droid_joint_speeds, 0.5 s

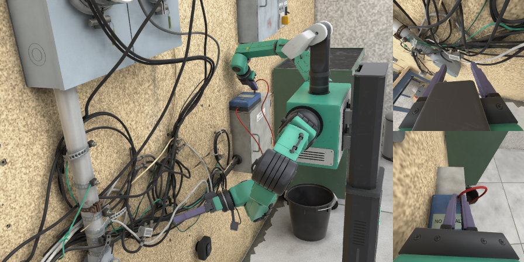R joints -39 136 14 60 -89 80 92, 471 -565 1000, -7 -72 -70, -99 10 0, 9. L joints 39 96 -104 133 -38 -85 100, 384 404 857, 78 58 -24, 38 -73 -57, 60. Torso joints 674. Camera -192 1306 1550, 44 -82 -36, -89 -45 -8

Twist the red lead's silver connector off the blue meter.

[0.44, -0.22, -0.17, 0.46, -0.23, -0.25, -0.20, 0.91, 0.00, 0.00, 0.00, 0.00, 0.00, 0.00, 0.00, 0.25, 0.000]
